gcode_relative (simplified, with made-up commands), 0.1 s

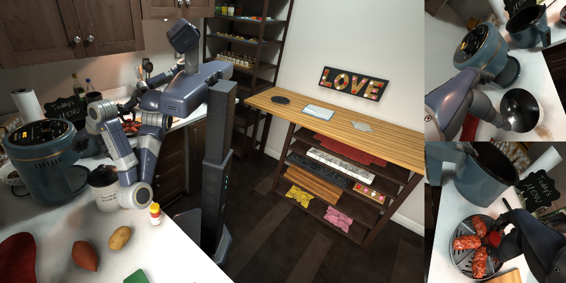R 551 -129 102, -1 -1 -100, 81 58 -1, 34, tips 15 22 124, 24 71 125, 6 72 125, -10 40 66, -22 39 60. L 271 372 281, 0 0 -100, -100 0 0, 96, tips 15 12 123, 21 -106 124, 4 -106 125, -13 -107 122, -28 -104 102. Base. Camera -386 853 818, 28 -78 -56, -93 -37 5

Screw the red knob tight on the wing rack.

T1 G91 G1 X0.6 Y0.1 Z0.3 A0.3 B0.0 C5.9 S34.2
